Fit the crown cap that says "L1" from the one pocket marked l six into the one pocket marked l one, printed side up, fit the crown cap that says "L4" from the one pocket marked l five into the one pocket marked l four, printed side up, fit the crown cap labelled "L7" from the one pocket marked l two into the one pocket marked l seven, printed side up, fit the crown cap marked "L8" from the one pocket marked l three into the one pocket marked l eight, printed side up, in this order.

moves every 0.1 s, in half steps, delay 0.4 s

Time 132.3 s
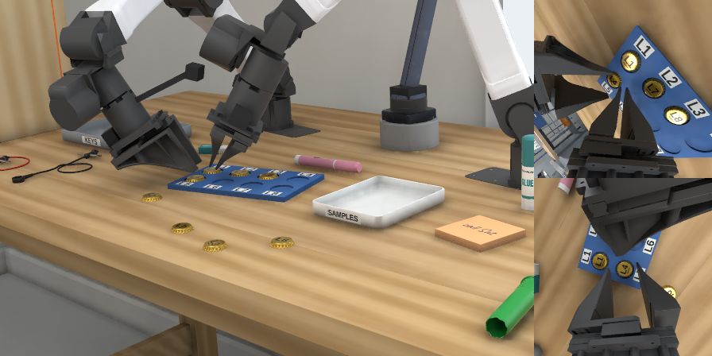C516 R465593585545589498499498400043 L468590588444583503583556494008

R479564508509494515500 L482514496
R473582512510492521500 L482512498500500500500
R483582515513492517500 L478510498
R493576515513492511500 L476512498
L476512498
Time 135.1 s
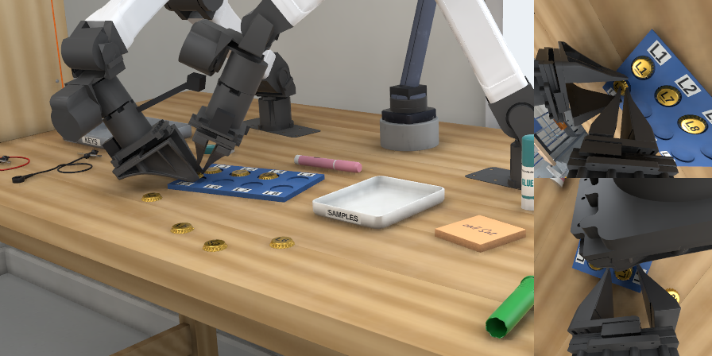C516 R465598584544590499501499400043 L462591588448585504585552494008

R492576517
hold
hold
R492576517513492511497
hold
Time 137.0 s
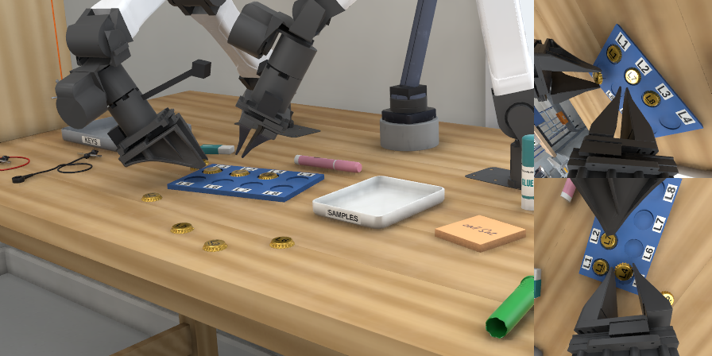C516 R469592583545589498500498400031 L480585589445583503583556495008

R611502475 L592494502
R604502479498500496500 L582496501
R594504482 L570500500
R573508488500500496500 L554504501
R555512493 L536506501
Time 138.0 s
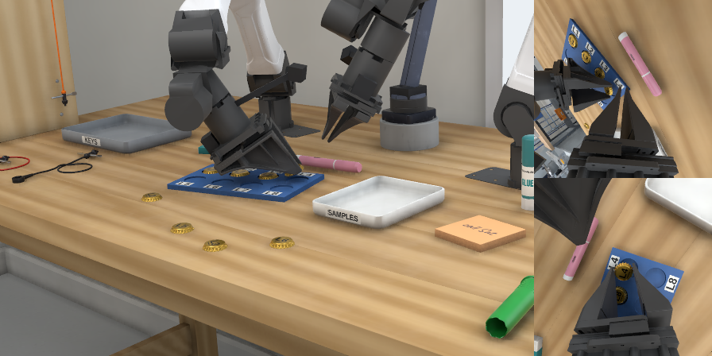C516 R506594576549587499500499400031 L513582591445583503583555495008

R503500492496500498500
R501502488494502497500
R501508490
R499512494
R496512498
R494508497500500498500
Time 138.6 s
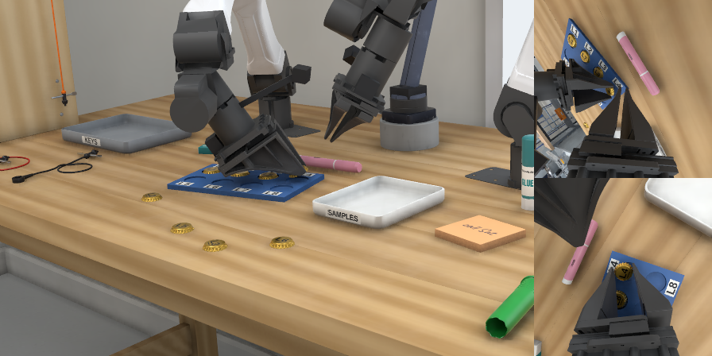C516 R506594575549587498500498400031 L513582591445583504583556495008

R490504495
R488500495498500500512
hold
hold
hold
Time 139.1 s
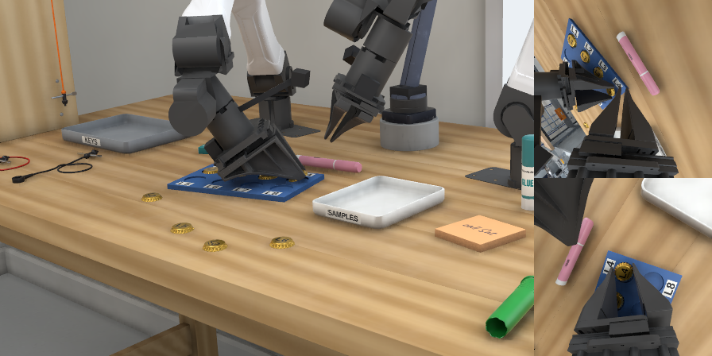C516 R505596574550587497499497400031 L513582591445583504583556495008

R498498496
R496488496498500500500
R494478495496500500500
R498480498
hold
hold
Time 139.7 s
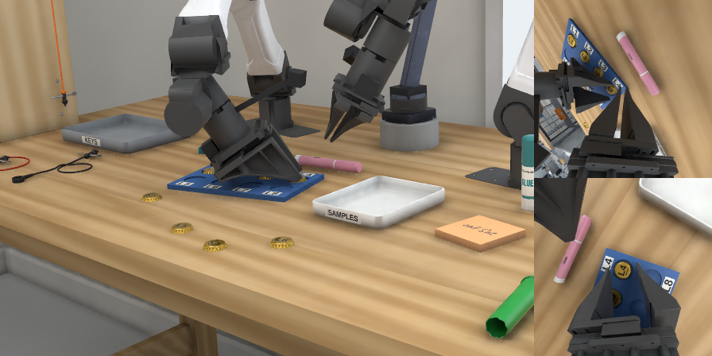C516 R504596574550587496499496400043 L513582591445583504583556495008

hold
R490486505498500500500 L486500501
R481484516500500502500 L468500501
R464484525 L445504505
R451490534 L429510504502500502500
R438494539502500504500 L415516503
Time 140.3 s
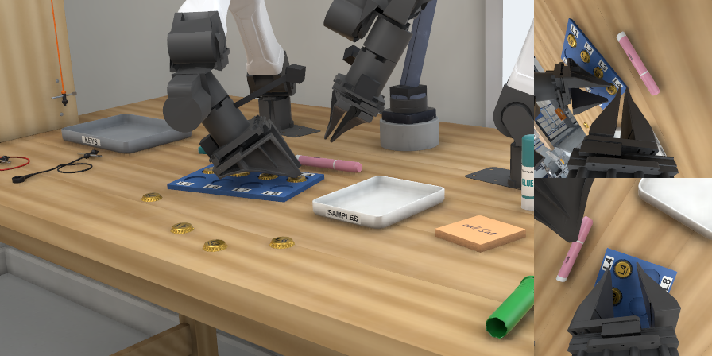C516 R504594574550587496499496400043 L513582591445583503583556496008

R432496544 L409520502
R432496544499500506500 L407522504
R436498543 L415524505500500500500
R449500536500500504500 L431522504
R464502527 L449520504
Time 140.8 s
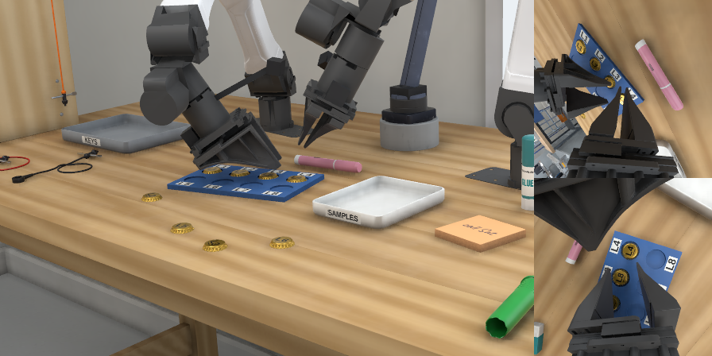C516 R495592579548587496499496400043 L501585591444583504583556495008

R479502516 L470512501
hold
R495498506 L492502499
hold
hold
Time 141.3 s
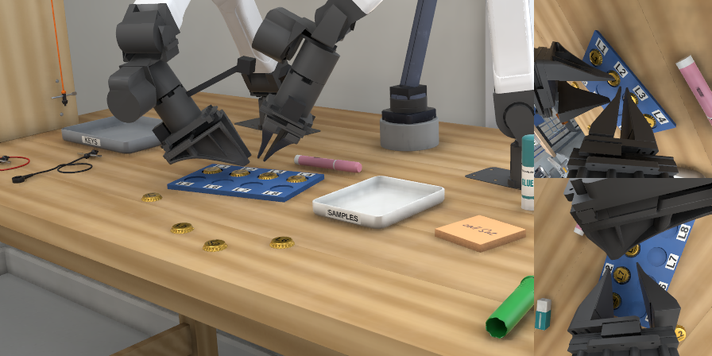C516 R484592587546589496499496400043 L486589592444583504583556495008

hold
R493516507502500502500 L488502499
R489534513506500503500 L480508498
R487546513507498507500 L478514498
R483554513507498511500 L482516500
R475562512509496517500 L486514503
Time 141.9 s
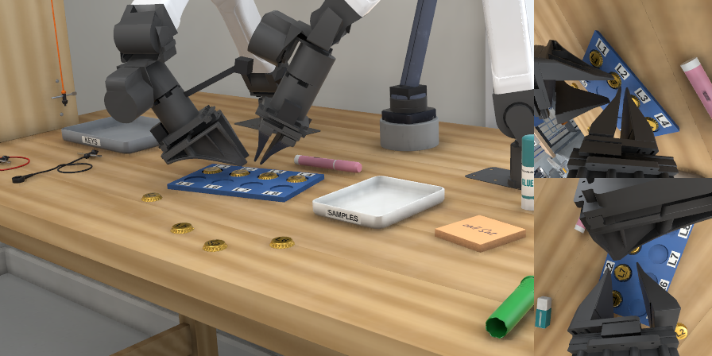C516 R483592587546589496499496400043 L485590592445583504583555495008

R471574516512494521500 L484512503
R480574518514494519500 L478510500
R490570519515494515500 L474510500
R492568519515492513500 L474510500500502498500
L474506498
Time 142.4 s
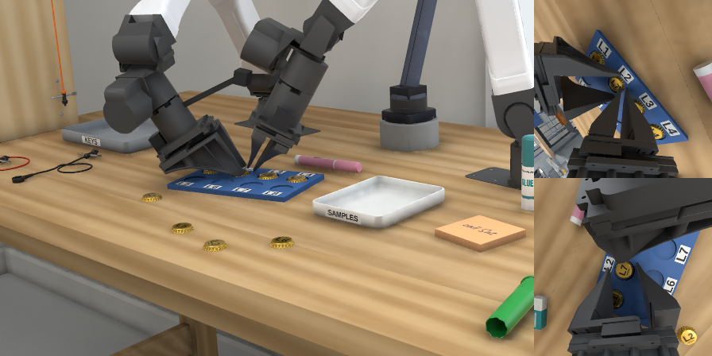C516 R482597588544590498500498400043 L482593592445583503583556495008

L472500498500498504500
L472490498
L472486500
L472484500
L470484497
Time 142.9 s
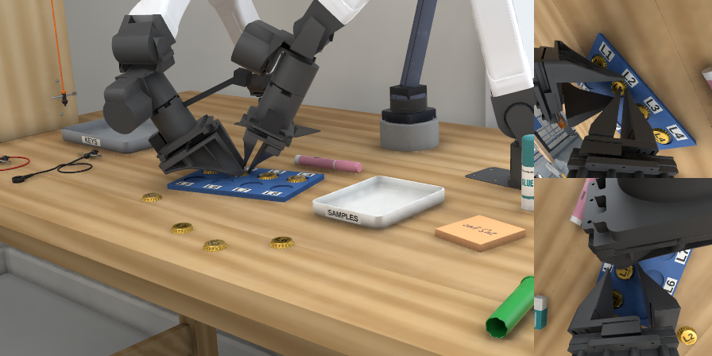C516 R482597588544590499501498400043 L480593592447585505584553494008

L470482499
L470482499
L470482499
L470480499
L468480499
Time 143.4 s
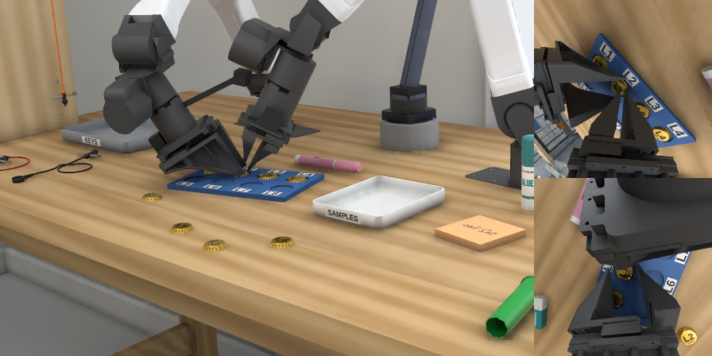C516 R482597588544590499501498400043 L480592592448585505585552494008

hold
hold
hold
hold
hold
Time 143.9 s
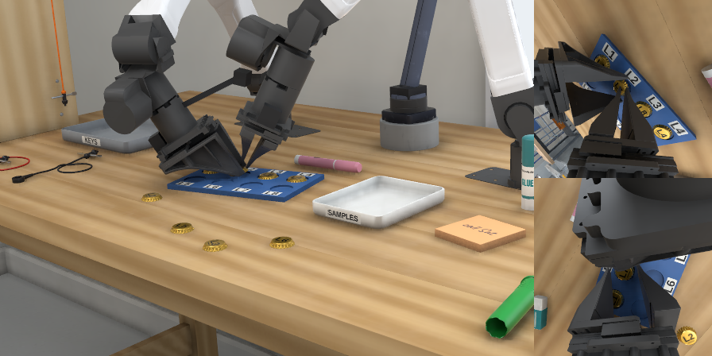C516 R482597588544590499501498400043 L479591592448586505585552493008

R490570519515494515486
hold
hold
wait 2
R490570521515494515497
hold
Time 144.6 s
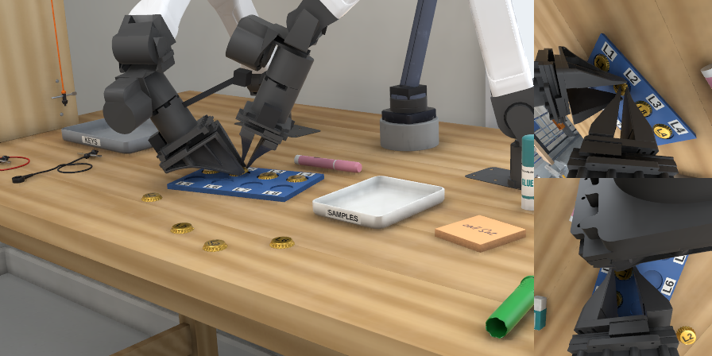C516 R482597588544590498500498400031 L479591592449586505586551493008

hold
R483552515511496515500 L504484500
R477530506505498512500 L534484501
R486504501499500506500 L543480492
R496478496498502500500 L537480489500498504500
R503466490496500500500 L527482488
R507462485496500500500 L531486487
R508470473498500500500 L538492481
R516480457500500498500 L540496477500500502500
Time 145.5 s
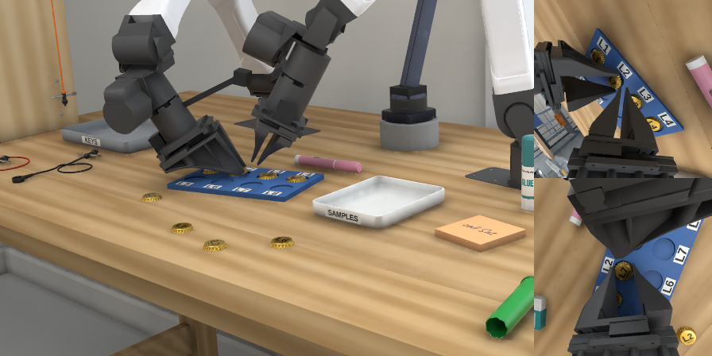C516 R482597588545589498500498400031 L485589591445584504584555495008

R525490438500500496500 L542502476
R530504426501500494500 L540506475
R532514431503500492500 L532508481500500500500
R527518442 L523508488
R519512466 L513506493
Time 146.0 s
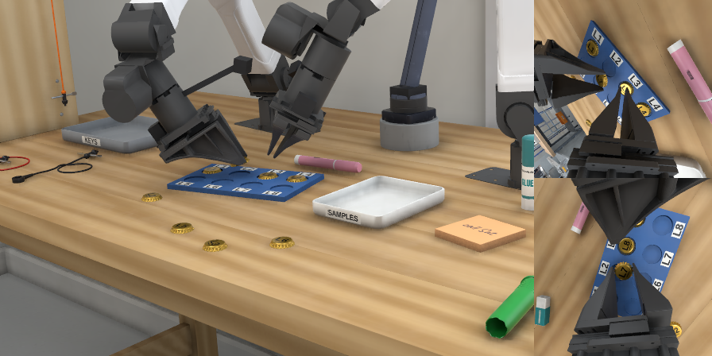C516 R484591583546589497500497400031 L492587588444583504583556495008

R512506483
R506502495500500498500 L502500498
hold
hold
hold
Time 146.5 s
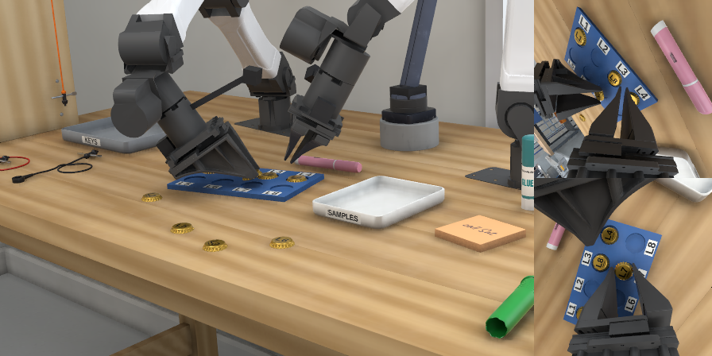C516 R489594571549587498500498400031 L497589585444583504583556495008

R500510502
R495520506500498496500
R497524506
R496522504
R492512499
R490506499
R488504497498502500500
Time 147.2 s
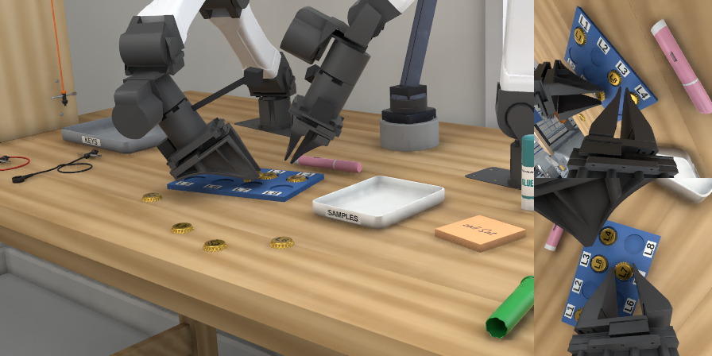C516 R488594571549587497500497400031 L497588585444583504583556495008

R488504499500502500512
R492504499500500500500
hold
hold
R496502500
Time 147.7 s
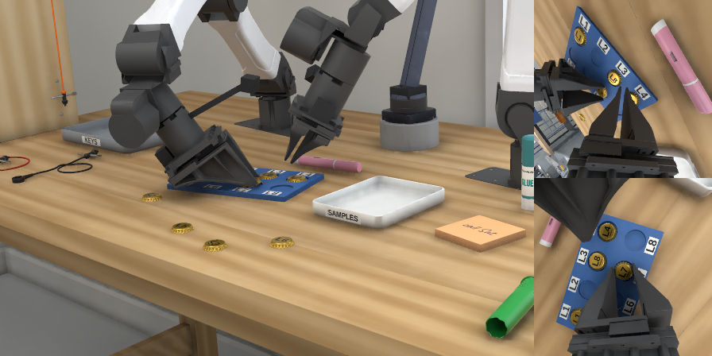C516 R487597571550587498500497400031 L497588585444583504583556495008

R496490500498500500500
R494480499498500502500
R496478498
R496482498
hold
hold
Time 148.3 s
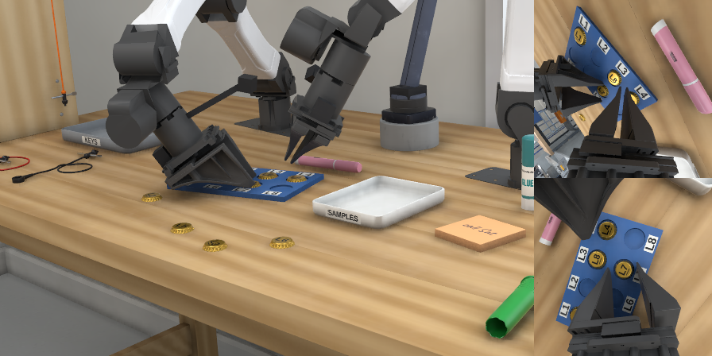C516 R486596571550587498500497400043 L497588585444583504583556495008

R509488509 L498494500
R520484522500500504500 L496492502500500502500
R529486541499500506500 L492494501
R536494549499500506500 L490500501500498502500
R534500549499500506500 L494510503500498500500
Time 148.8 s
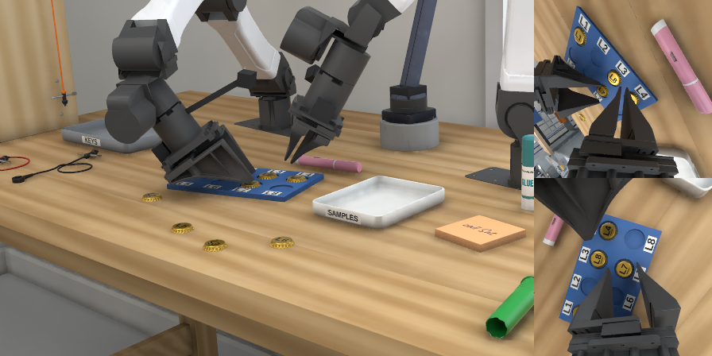C516 R487595571550587498500497400043 L497588585444583504583556495008

R527504540 L498516500498498498500
R516504525500500504500 L500514500
hold
hold
L502506500
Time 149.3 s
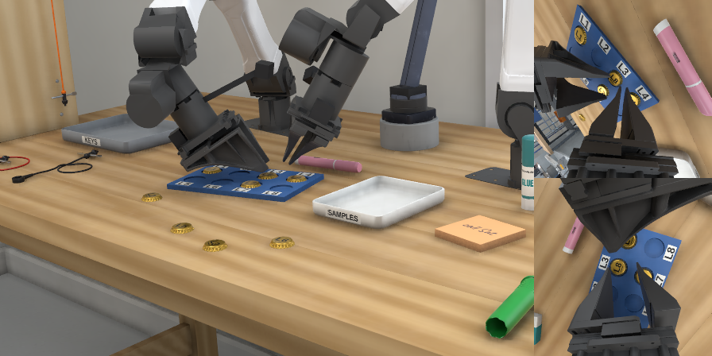C516 R493593579547588497500497400043 L497589585444583503583556495008

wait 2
R499506494 L492506501500502500500
R497518490500500504500 L482508500502502502500
R494534495503498506500 L480510504
R490548505509498511500 L480510502
R483564515513496517500 L480510500
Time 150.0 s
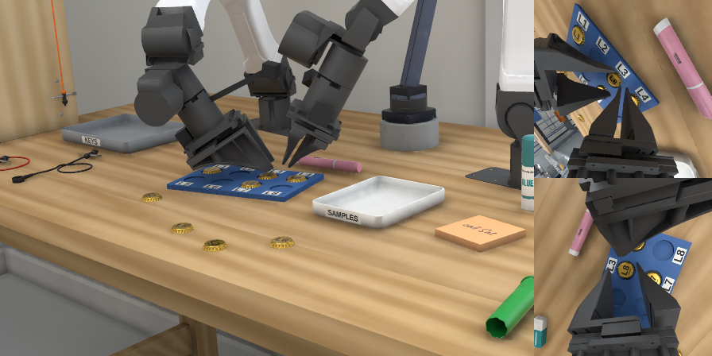C516 R494594582546589497500497400043 L496590585445583503583556495008

R476578520516496523500 L482510500
R482578525516496519500 L478508502
R490574527519496516500 L474506502
R492574527 L474506500
L472504498
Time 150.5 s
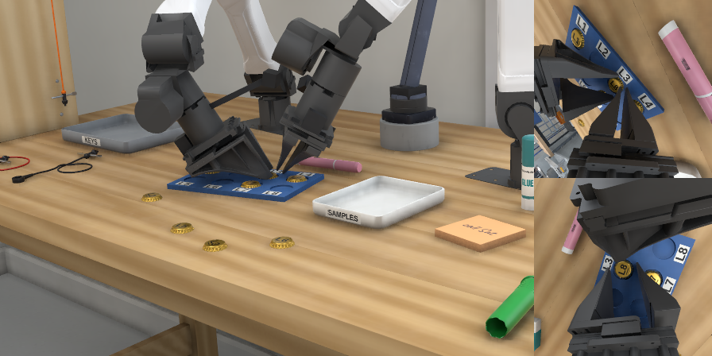C516 R493597581544590498501498400043 L493593586444583504583556495008

L473498492
L473490488
L471486483
L471482485
R492574527 L469482487
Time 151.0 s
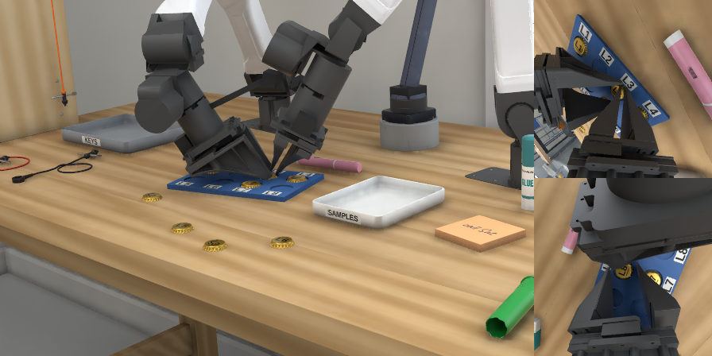C516 R493597581544590498501498400043 L491593587446584507584555494008

L469482487
L469480487
L469476487
L469476487
L469476487
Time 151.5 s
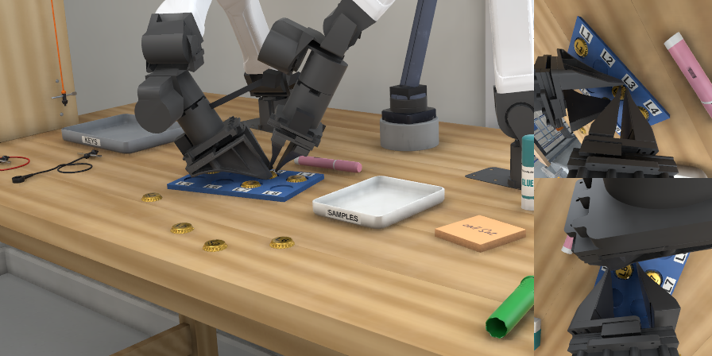C516 R493597581544590498501498400043 L491592587448585507585553494008

hold
hold
hold
hold
hold
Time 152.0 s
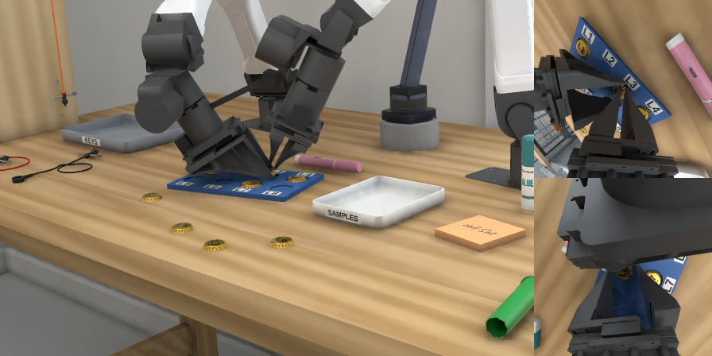C516 R493597581544590498501498400043 L490591587448585507585552493008

R492574527519496516486
hold
hold
L470480495499496514500
hold
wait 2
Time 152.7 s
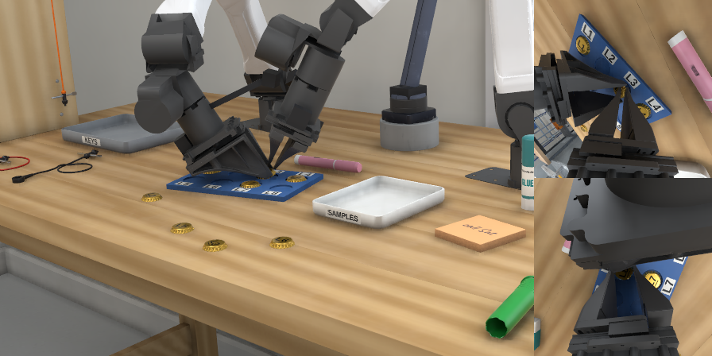C516 R493597581544590498501498400030 L490591586449586505585552494008

hold
R484552517513498515500 L524494496
R482530504507500513500 L555494495498498502500
R490500497501502506500 L565486486
R499474492496502500500 L556474479
R505462488496500498497 L555460471500500500500
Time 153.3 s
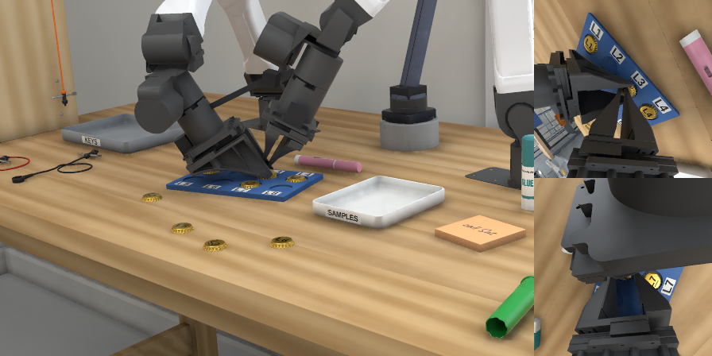C516 R493597581544590498501498400029 L488590586445583505583555494008

R509458485496500500496 L565452464
R511466471496500500490 L579450451
R516480457498500498500 L585450443
R518492453 L572462452
L545480472
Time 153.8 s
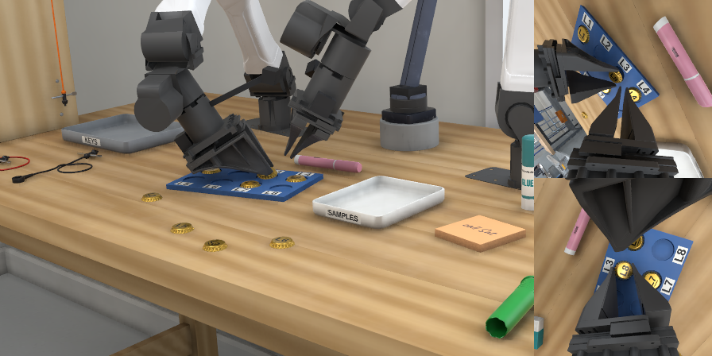C516 R494595581546589499500498400028 L498585583444583504583556495008

R509504489
hold
hold
R500500500500500500516 L500500500500500500500
hold
